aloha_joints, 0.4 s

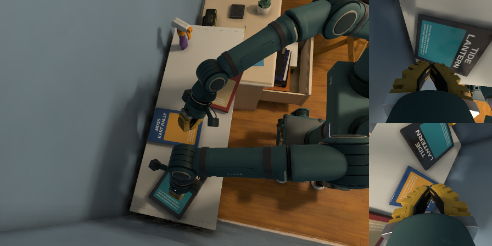R joints -31 61 0 52 -1 44 74, 690 226 130, 33 50 -80, 60 54 59, 0. L joints 11 41 -1 61 -38 66 -21, 676 423 104, 12 30 -95, -32 -89 -32, 0. Torso joints 182. Camera 561 445 848, 18 -29 -94, -97 -19 -13
[0.192, 0.716, -0.012, 1.068, -0.660, 1.156, -0.360, 0.00, -0.544, 1.069, 0.005, 0.907, -0.015, 0.768, 1.283, 0.00, 0.182]

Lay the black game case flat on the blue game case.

[0.181, 0.839, -0.038, 1.008, -0.710, 1.079, -0.351, 0.02, -0.521, 1.156, 0.030, 0.872, 0.042, 0.618, 1.338, 0.00, 0.182]
